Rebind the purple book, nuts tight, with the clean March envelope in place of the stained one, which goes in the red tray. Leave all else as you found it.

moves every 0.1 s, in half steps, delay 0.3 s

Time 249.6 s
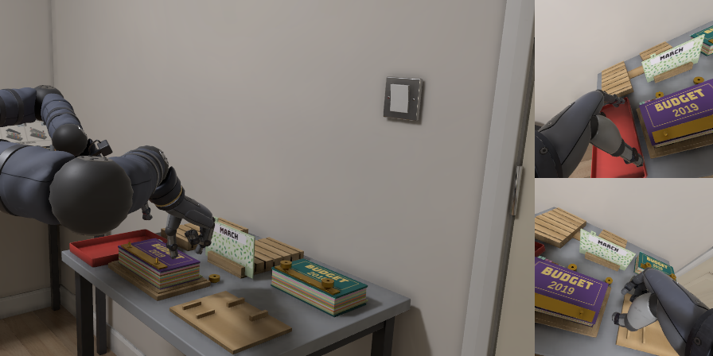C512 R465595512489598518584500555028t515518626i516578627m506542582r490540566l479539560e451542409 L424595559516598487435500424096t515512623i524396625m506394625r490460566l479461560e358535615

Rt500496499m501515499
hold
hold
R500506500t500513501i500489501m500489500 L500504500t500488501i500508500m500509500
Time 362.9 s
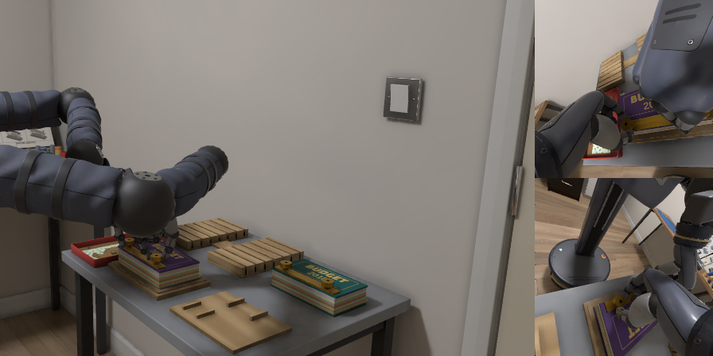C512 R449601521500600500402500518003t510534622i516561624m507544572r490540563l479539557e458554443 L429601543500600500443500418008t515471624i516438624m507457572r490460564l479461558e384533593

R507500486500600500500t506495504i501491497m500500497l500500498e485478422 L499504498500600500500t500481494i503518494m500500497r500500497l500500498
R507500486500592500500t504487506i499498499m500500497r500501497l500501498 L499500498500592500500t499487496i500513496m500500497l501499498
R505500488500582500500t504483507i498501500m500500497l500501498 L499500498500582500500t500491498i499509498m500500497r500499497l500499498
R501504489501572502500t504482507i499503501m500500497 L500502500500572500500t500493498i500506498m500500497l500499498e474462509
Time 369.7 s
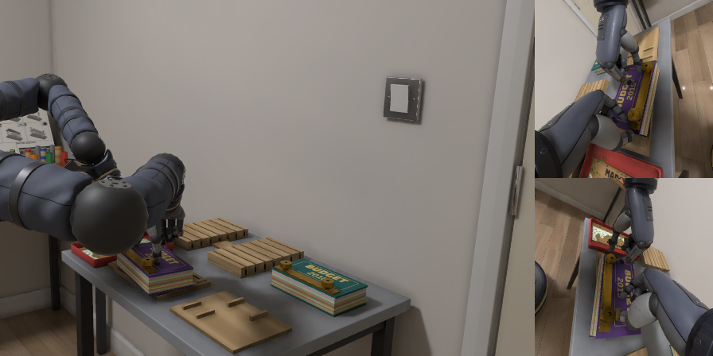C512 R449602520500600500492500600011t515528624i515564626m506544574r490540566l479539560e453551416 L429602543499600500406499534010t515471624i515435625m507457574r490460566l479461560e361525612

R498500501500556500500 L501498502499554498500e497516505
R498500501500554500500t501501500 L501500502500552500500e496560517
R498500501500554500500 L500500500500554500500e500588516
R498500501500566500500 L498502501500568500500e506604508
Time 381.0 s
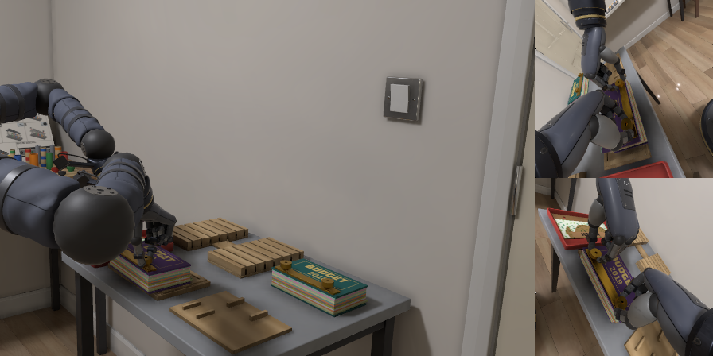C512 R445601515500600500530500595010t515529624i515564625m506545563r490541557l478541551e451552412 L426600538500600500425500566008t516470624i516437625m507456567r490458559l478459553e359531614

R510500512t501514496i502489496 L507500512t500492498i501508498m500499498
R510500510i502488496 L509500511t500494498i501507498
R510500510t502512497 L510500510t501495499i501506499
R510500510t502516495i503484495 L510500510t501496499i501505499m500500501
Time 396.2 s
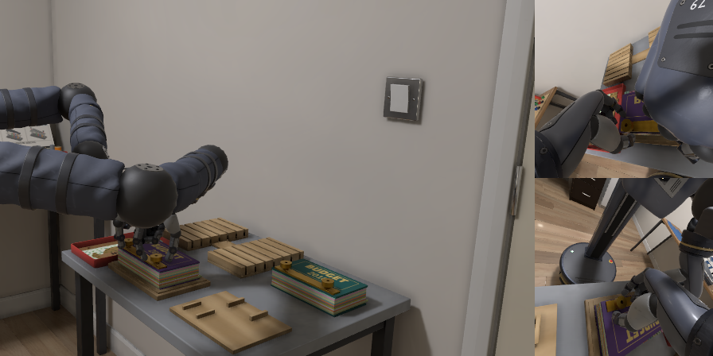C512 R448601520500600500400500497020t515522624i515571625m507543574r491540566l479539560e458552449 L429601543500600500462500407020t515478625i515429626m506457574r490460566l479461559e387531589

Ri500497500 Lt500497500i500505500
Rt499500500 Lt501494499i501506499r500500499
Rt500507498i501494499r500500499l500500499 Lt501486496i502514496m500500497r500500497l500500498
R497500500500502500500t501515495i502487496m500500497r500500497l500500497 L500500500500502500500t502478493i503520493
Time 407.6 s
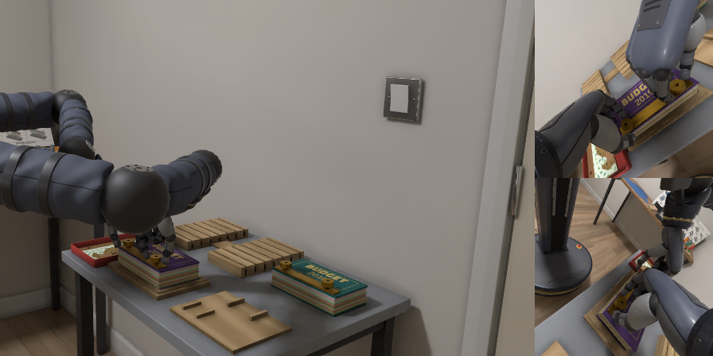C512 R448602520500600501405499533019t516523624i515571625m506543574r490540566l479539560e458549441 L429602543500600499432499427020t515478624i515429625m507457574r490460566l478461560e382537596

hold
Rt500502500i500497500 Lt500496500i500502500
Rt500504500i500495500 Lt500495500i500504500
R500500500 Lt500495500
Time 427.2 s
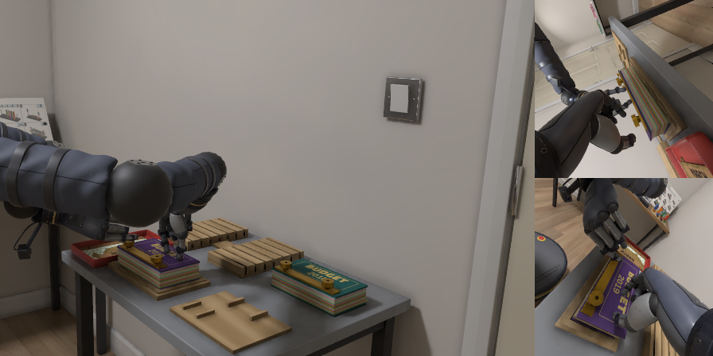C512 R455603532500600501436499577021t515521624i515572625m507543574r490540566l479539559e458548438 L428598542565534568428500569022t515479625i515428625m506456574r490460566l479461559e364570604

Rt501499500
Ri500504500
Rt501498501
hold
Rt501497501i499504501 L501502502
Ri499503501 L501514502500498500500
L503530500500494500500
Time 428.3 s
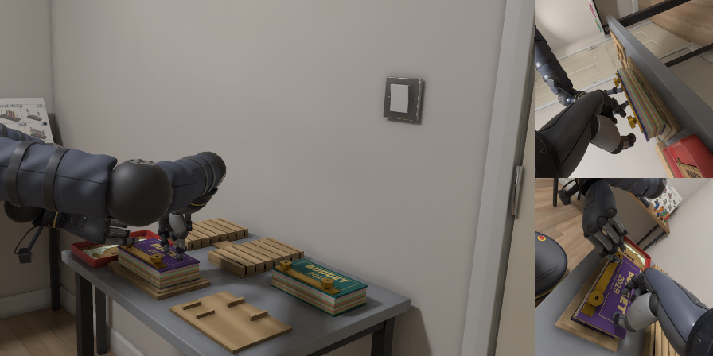C512 R455603532501600501436500577022t515521624i515573625m507543574r490540566l479539559e458548438 L428601542564534569427500568022t515479625i515428625m506456574r490460566l479461559e364572603

Ri499505501 Lt500494500i500504500
Li500504500
Rt500495500 Lt500495500i500504500
Lt500495500i500504500
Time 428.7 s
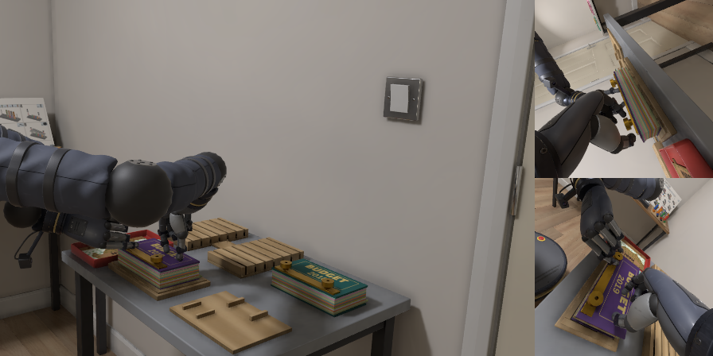C512 R455603532500600501436500577023t516520625i515573626m507543574r490540566l479539559e458548438 L428602542563534570426500567018t516476625i515429625m506456574r490460566l479461559e364573602

Ri500506500 Lt500495500i500505500
Lt499495500i500505500
Lt501483494i502517494m500500499r500500499
Lt504461480i507538480m500500497r500500497l500499498
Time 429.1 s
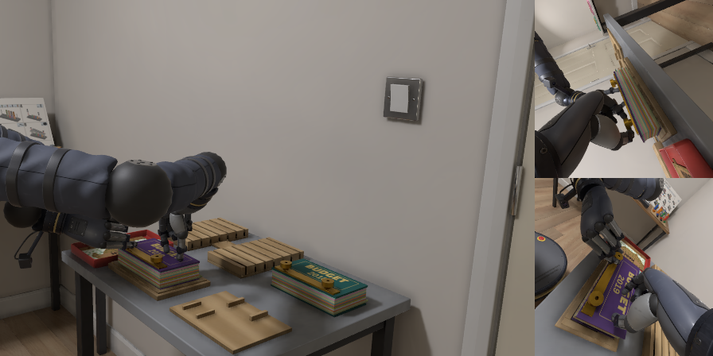C512 R455603532500600501436499577025t515518624i515573626m507543574r490540566l479539559e458548438 L428602542563534570426500567011t516471625i515433625m506456574r490460566l479461559e364573602

Lt509446461i512551461l501500497
Rt499497500 Lt510446460m500500497r500500497l501499497
Lt509446460i512551460m500500497r500500497l501499497
Rt499498501i499506501 Lt509450464i513554461m500500497r500500497
Rt499499501i499507501 Lt508453466i513556460m500500497r500500497l500500498
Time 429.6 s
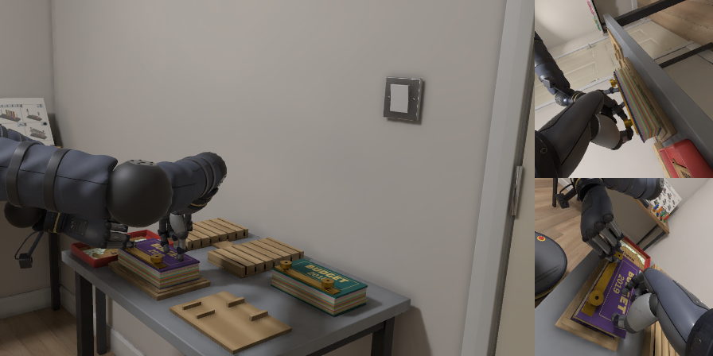C512 R455603532500600501436500577025t516519624i515574625m507543575r490540566l479539559e458548438 L428602542563534570426500567006t515467624i516436625m506456571r490460564l479461557e364573602

Lm500500497r500500497l500500498
Rt499500500
L505500493498506501500i514557460m500500497r500499498l500499498
Rt499500500 L505500493498512501500
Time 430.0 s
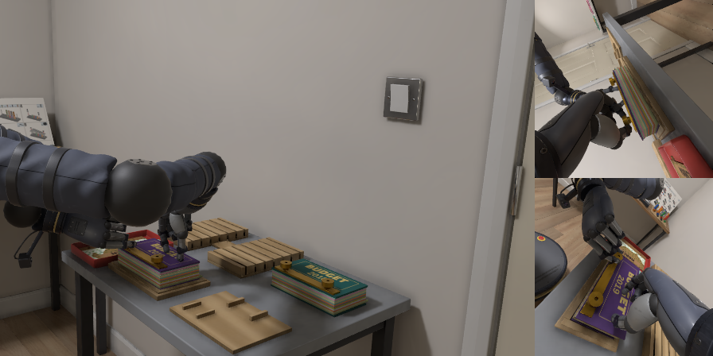C512 R455603532501600501436500577026t515518625i515574625m507543575r490540566l479539559e458548438 L427602543563534570425500567004t515462622i515431623m507456567r490460560l479460554e363573602

Rt499501500 L503500495500518500500
L502500496499522498500m500499498r499499499l500499499
L502500496499524498500e477468529
L502500496500526500500
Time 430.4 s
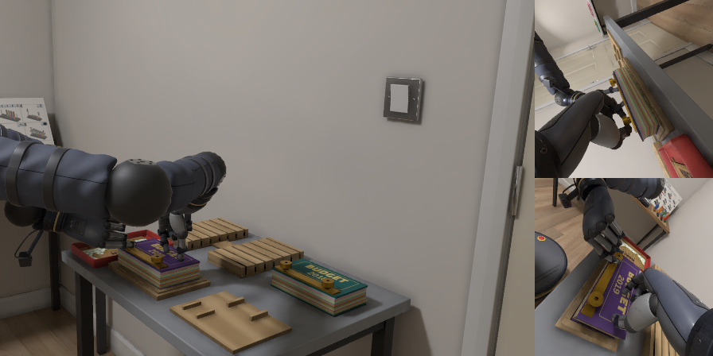C512 R455603532501600501436500577026t515518625i515574625m507543575r490540566l479539559e458548438 L427602543565534568428499569004t515462622i515431623m507456564r490459557l479459552e362572604

Rt499502500i500506500 L502500496498526501500r500498499
L502500496498526501500
L502500496500528500500
L502500496500530500500
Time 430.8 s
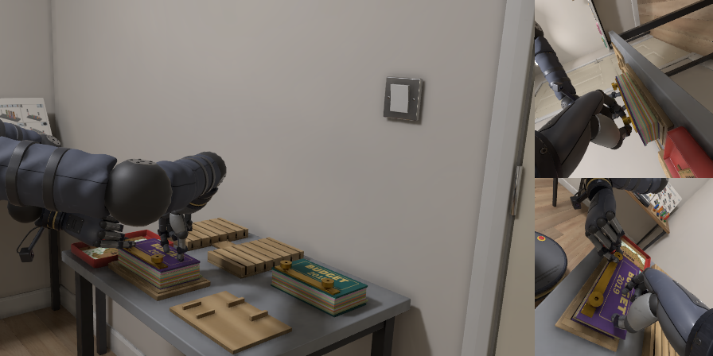C512 R455603532501600501436500577026t515518625i515575625m507543575r490540566l479539559e458548438 L427602543575533557439500580004t516462622i515431624m507455563r490459557l478458551e357566610

Rt499503500i500503501 L502498496498532501500t508455467i514558459
L502498496497532500500
L502500496497528500500
Rt499504499i500503500 L501500494500524500500t507456469
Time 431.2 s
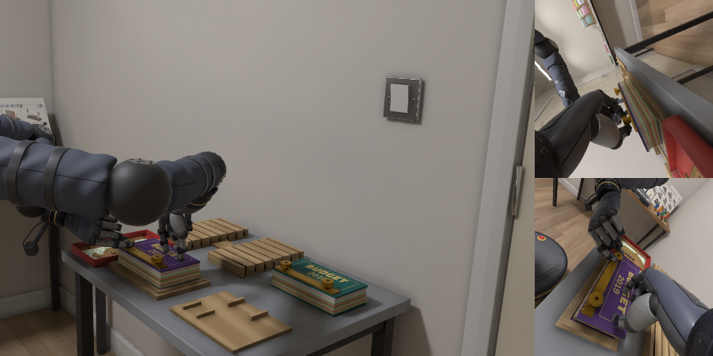C512 R455603532501600500436500577027t515518625i515576625m507543575r490540566l479539559e458548438 L427602543585534541457499590003t516461622i515430624m507455562r490457556l478458551e347558617

Ri500502500 L502500493500518500500
hold
hold
hold
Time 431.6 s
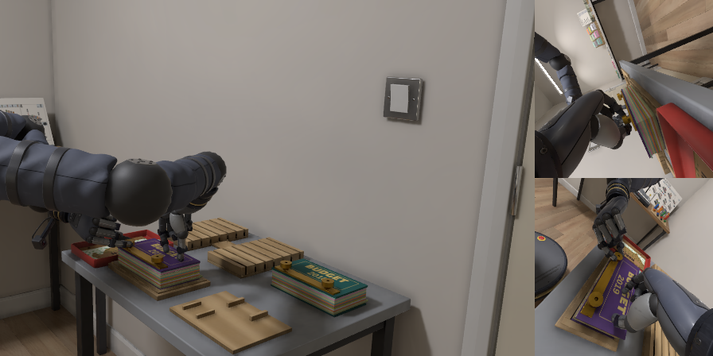C512 R455603532501600501436500577027t515518625i515576626m507543575r490540566l479539559e458548438 L427602544590534527472500596003t517460621i514430624m507455562r490457556l478458551e342555619

Rt500503500i500501501 Lt505462476i512554467
Lt501482492i504526492
Lt500501500i500499500
Rt501501500 Lt500501500i500497500
Lt500500499i500495500
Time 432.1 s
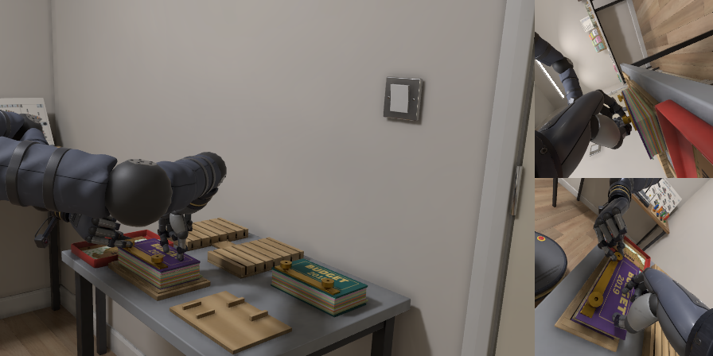C512 R455603532500600501436499577024t514521624i515575626m507543575r490540566l479539559e458548438 L427602544591534524475500597004t517461622i515430624m507455562r490457556l478458551e341555620

Ri500501500 Lt500500499i500495500
Rt501500500 Li500498500
Li500502500
Ri499500500 Lt500498499i500505500
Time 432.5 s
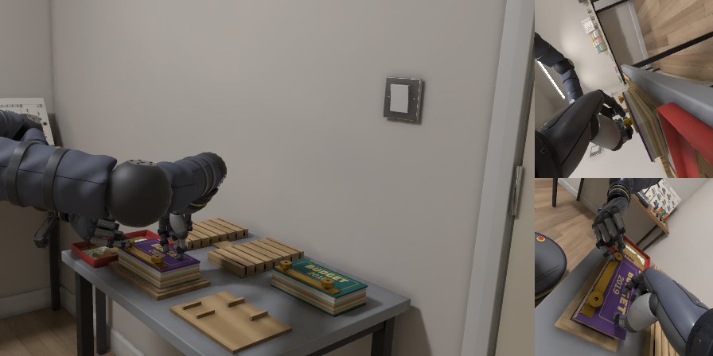C512 R455603532500600501436499577023t514521624i515575626m507543575r490540566l479539559e458548438 L427602543591534523475500597010t516466622i515427624m507455562r490457556l478458551e341555620

Rt502499500i500499500 Lt500497499i500505500
Lt500497498
Rt502498501 Lt500496498i500502500
Lt500495498
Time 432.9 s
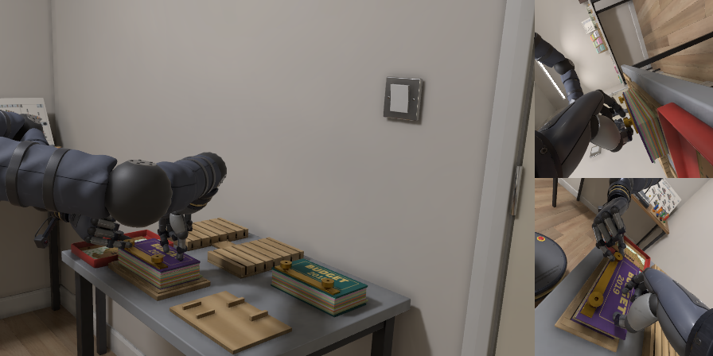C512 R455603532500600501436499577024t514521624i515575625m507543575r490540566l479539559e458548438 L427602543591534523476500597010t517467622i515430624m507455562r490457556l478458551e341555620

Lt500498499i500498500m500500501r500501501l500500501
Rt502498501 Lt499510501i500494501m500501505r500502504l500502504
Lt499514502i500494501m500502507r500501503l500501503
Lt499515503m500502508r500501506l501502505
Rt502497500 Lt499508502i500498500m500500506l501500503
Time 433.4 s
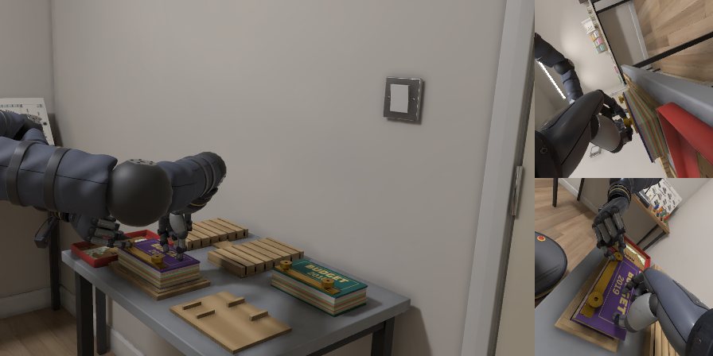C512 R455603532501600501436500577024t515520624i515575625m507543575r490540566l479539559e458548438 L427602543591534523476500597012t516469621i515429624m507455564r490458557l478459552e341555620

Ri500499500 Lm500499504r500500504l500500503
L503500500500498500500r500500502l500500502
Rt503497501 L503500497500482500500m500500502r500500502e531506487
L505500493500460500500
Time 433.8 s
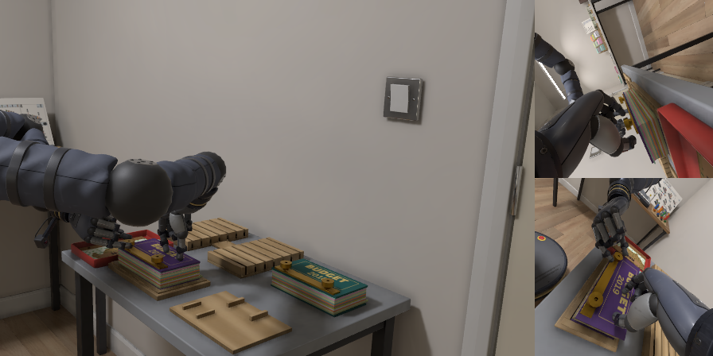C512 R455603532501600501436500577024t515520624i515575625m507543575r490540566l479539559e458548438 L427602542591534523476500597027t515483624i515425625m507457572r490459563l479460557e341555619

Rt503497501 L507502489498450501500l501500501
L505502491500450503500t500498500i500502500r500501501
L503502495501466502500t500495500i500504500
Rt503496500
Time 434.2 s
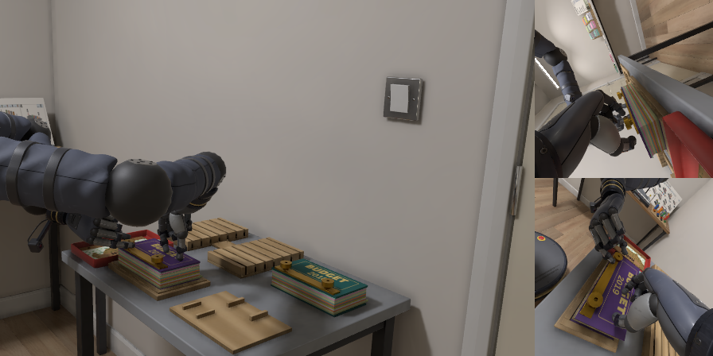C512 R455603532501600501436500577024t515520624i515575625m507543575r490540566l479539559e458548438 L428602542584534543454501589027t515483624i515424625m507457574r490459565l478461559e351560615

L501500502t500496500i500504500
Rt503495500i500499500 Lt500497500i500504500
Ri500499501 Lt500497500
Rt501497501 Lt500497500i500504500
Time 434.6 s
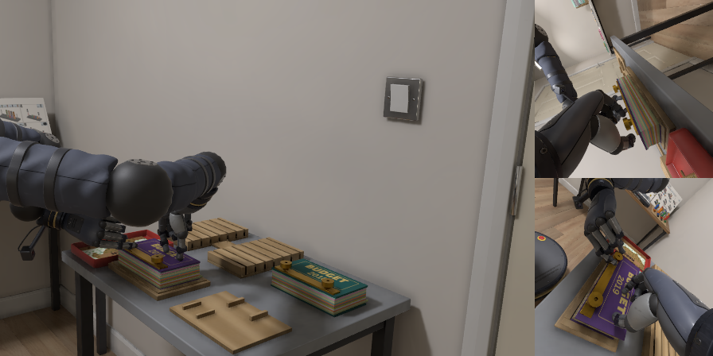C512 R455603532501600501436500576025t516519624i515574625m507543575r490540566l479539559e458548438 L428602542576534555441500581021t515478624i515428625m507457574r490460566l479460559e356566610

Lt500496500
Rt500499500 Lt500496500i500504500
Rt499500500 Lt500496500i500504500
Ri500499500 Lt500496500i500499500
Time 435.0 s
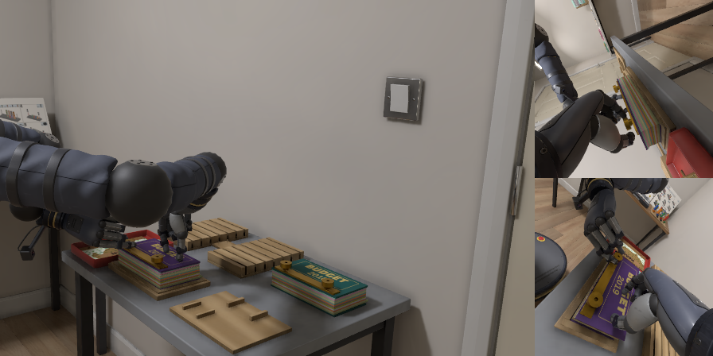C512 R455603532500600501436499577027t517517625i515574626m507543574r490540566l479539559e458548438 L428602542576534555441500581016t515475624i515432625m507457574r490460566l479460559e356566610

Lt500496500
Rt498501500 Lt500496500
Ri500499499 Lt502483495i503518495m500500499r500500499
Rt498502500 Lt504462481i507540481m500500497r500500497l500500498
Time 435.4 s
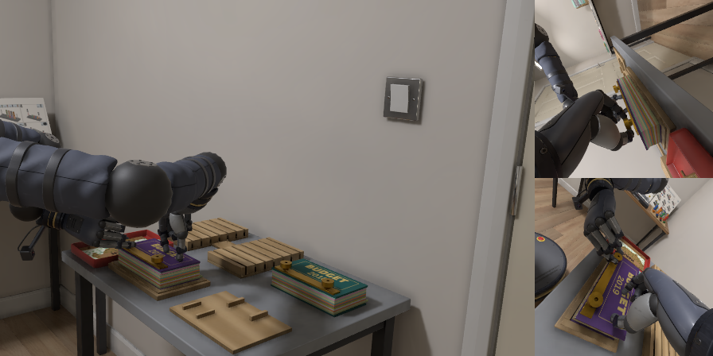C512 R455603532500600501436499577027t517517625i515574626m507543574r490540566l479539559e458548438 L428602542576534555441500581011t515470624i515432625m507457575r490460566l479460559e356566610

Lt509448462i512552463
Rt498502500 Lt509448461i511551462m500500497r500500497l501500497
Rt497502500 L500500500500504500500t510447460i512552461m500500497r500500497
L500500497500510500500t509450463m500500497r500500497l501499498
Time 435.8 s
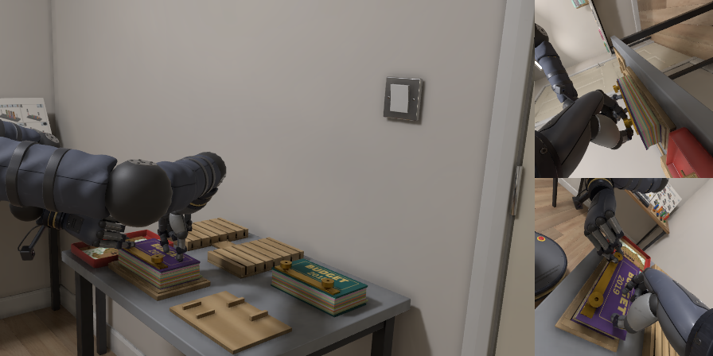C512 R455603532501600501436500577026t516518624i515575625m507543575r490540566l479539559e458548438 L428602542576534555442500581006t515467624i516435624m507456572r490460564l479460558e356566610

Rt497503500i501499500 L502500496500516500500t509452464m500500497r500500497l500500498e484478518
Rt497504500 L502500496500522500500
R502516496t496504500 L502500496500524500500t509453465i513556461m500500497r500499497l500500498
L502498496498524501500
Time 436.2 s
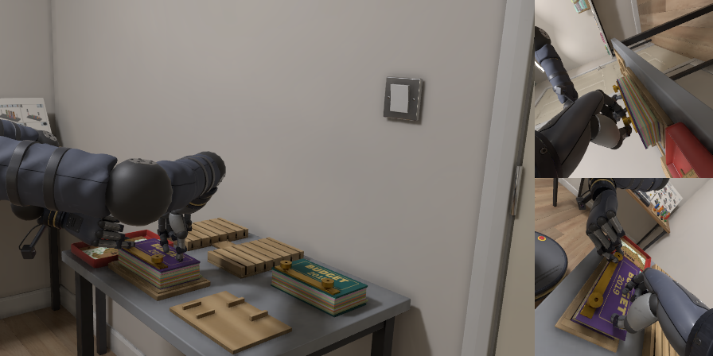C512 R455603532501600500436500577027t516517625i515574625m507543575r490540566l479539559e458548438 L427602543579534550447500585004t515463622i515431624m507456568r490460560l479460555e353563613

Ri501498501 L501498494498526501500t509455466m500500497l500499498
Rt496505499 L501500494500526500500
Rt496505499 L501500494500524500500t508455467i514557460m500499498r499499499
L502500493498522501500e479482512
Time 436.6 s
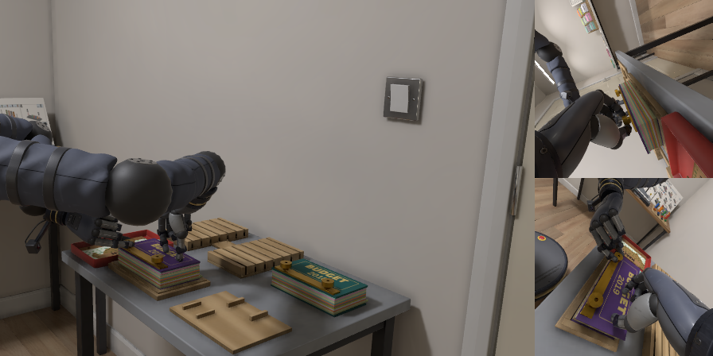C512 R455603532501600500436501577026t516518625i515575625m507543575r490540566l479539559e458548438 L427602543587534537461500592003t516461622i515431624m507456565r490459558l479460553e347558617

L504500492498516501500t507457469m500499499l500499499
Rt500501500 L502500490i514558459r500499499
Ri500501500
Rt501500500
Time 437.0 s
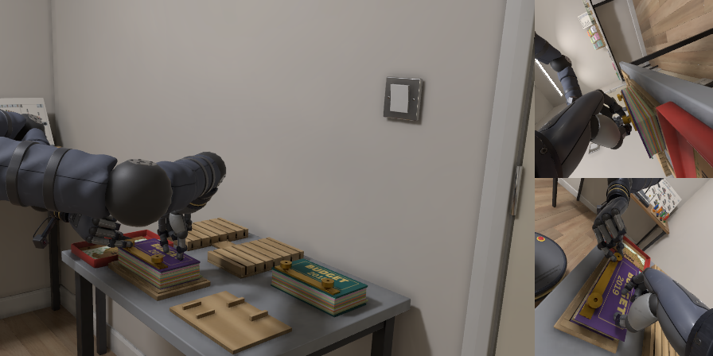C512 R455603532500600501436499577022t513521624i516573626m507543575r490540566l479539559e458548438 L427602544591534525474499596003t517460621i514430624m507455563r490458557l478459552e342554619

Rt501499500i499501500 Lt505462475i512553468r500499499
Rt502499500 Lt501482492i504526492r500499500
Rt502498500 Lt500501500i500499500r500501500
Rt503498500 Lt500501500i500497500r500501500
Rt503497501i500501500 Lt500500499i500495500
Rt503497501 Lt501500499i500494500
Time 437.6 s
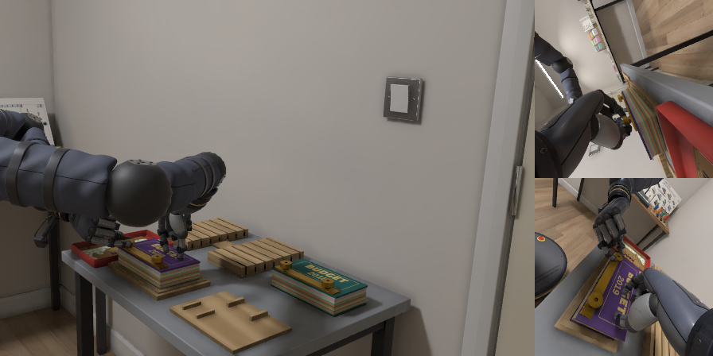C512 R455603532500600501436499577022t513522624i515574625m507543575r490540566l479539559e458548438 L427602543591534524474499597006t516464622i515431624m507455563r490457556l478458551e342554619

Rt503497501 Lt500514501i500490501m500501504r500501502l500501503
Lt499519501i500493501m500502507r500501506
Rt503496501 Lt499518502i501497501m500502507r500501505l501502506
Rt503495501 Lt499507501i500503500m499500506
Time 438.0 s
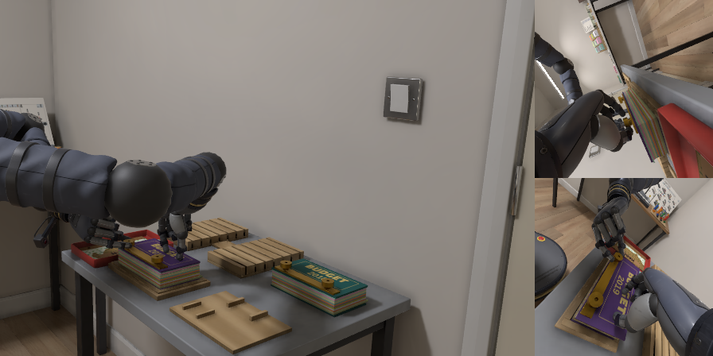C512 R455603532500600501436499577023t514521624i515574625m507543575r490540566l479539559e458548438 L427602542591534523475500597015t516470622i515423624m507455564r490459556l478459552e342554619

Lm499499504r500499504l500500503
Rt504494501 Lt500498500i500502500m500499503l500500502
Lr500500502l500500502
Lm500500501r500500502
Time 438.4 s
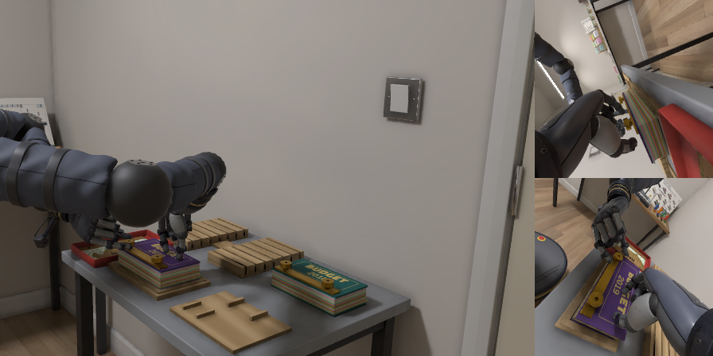C512 R455603532501600501436500577023t514521624i515574625m507543575r490540566l479539559e458548438 L427602542591534523475500597031t515485624i515422625m506457572r490459562l479460557e342554619

Rt503495501 Lr500501501
Rt502495501i499501501 L503500500r500501501
R500504497 L506486495500498500500
R497492500 L513468487500494500500
R487488513t500499500 L533472462500478500500e587498467
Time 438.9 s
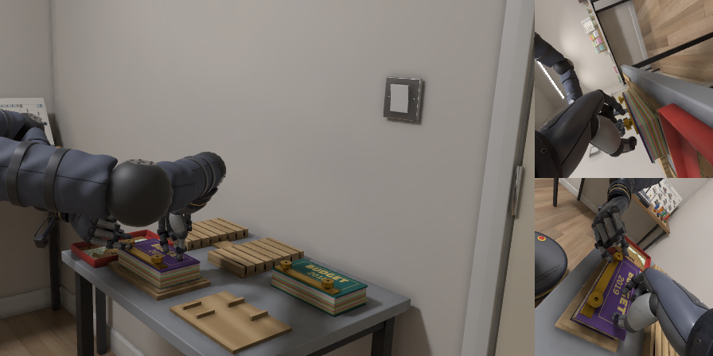C512 R455603532501600501436500577024t516520624i515574625m507543575r490540566l479539559e458548438 L427602542591534523475500597030t515484624i515422625m506456574r490459565l478460559e342554619

R473490530t498503499 L556488436500460500500e644530426
R468496540i501499499 L571498416500448500500e666556387
R469500538t498503499 L577500408500444500500e655566354
R478504526 L562502421500454500500e613556363
